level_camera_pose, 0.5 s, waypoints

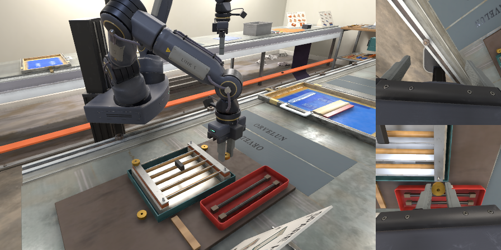R 103 423 579, 1 100 0, 78 -1 63, 26. L 149 213 1111, 0 100 0, -13 0 -99, 110. Base. Camera 544, -1 48 88, 100 3 0
R526606395501600500578499563026 L537553528500600500487500401110 B500500500

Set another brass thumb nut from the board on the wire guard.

R526615395501600500578499563000
